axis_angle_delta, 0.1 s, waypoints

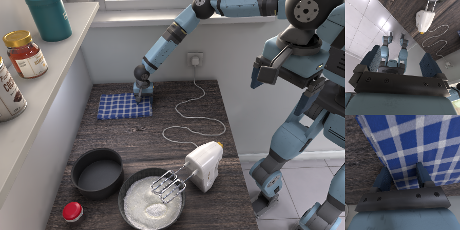R 542 -729 15, 2 -2 -100, 83 -55 2, 60. L 587 -43 530, 0 0 -100, 0 -100 0, 94. Camera 982 139 842, -41 -58 -70, -81 59 -2

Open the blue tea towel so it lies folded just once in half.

right position: 1.4 1.8 0.0; rotation: -0.02 -0.03 -1.00 12.3
left position: 0.1 0.0 -0.1
